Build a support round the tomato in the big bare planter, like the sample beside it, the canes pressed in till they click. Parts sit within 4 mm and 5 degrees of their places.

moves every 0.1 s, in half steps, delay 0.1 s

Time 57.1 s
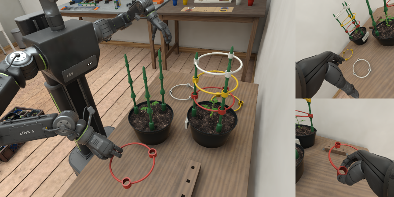C539 R454640358528591531574500433022t513521605i520555605m505556605r492534548l482535543e349596349 L504606509500600500423500564080t513510603i518411604m503410605r489410602l476412586e447596578

R489366547500516500500
R488366549500514500500
R489366551500512500500e531444492
R491368554500510500500e532420497
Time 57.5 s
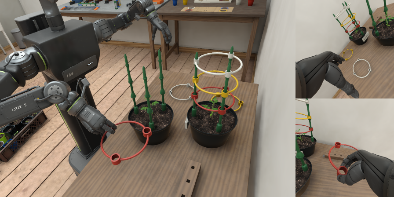C539 R452619365531591528568499427022t513521605i520555605m505556605r491535547l482535543e351588348 L504606509500600500423500564080t513510603i518411604m503410605r489410602l476412586e447596578

R492368556500510500500e533400501
R494370558e531388509
R495372561499502502500e530380519
R500376566499498502500e528378527
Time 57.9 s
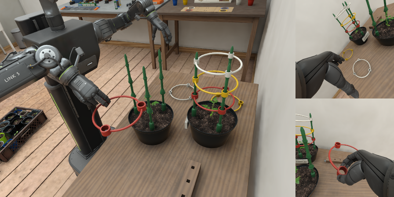C539 R451597373533591526563499422022t513521605i520555605m505556605r491535547l482535543e356573348 L504606509500600500423500564080t513510603i518411604m503410605r489410602l476412586e447596578

R506380574498492501500e527376537
R513390585498486501500e530378548
R523404594497478503500e531382557
R535426604498470501500e536392562
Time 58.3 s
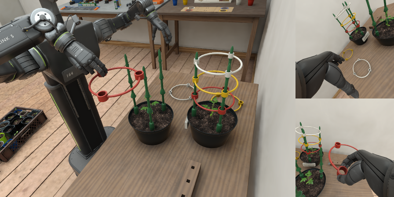C539 R452574387531592525565499424022t513521605i520555605m505556605r491535547l482535543e361552353 L504606509500600500423500564080t513510603i518411604m503410605r489410602l476412586e447596578

R544450608496464501500e547412559
R551480613496460501500e563442547
R554504609498460501500e577470537
R549524595500464500500e574492524
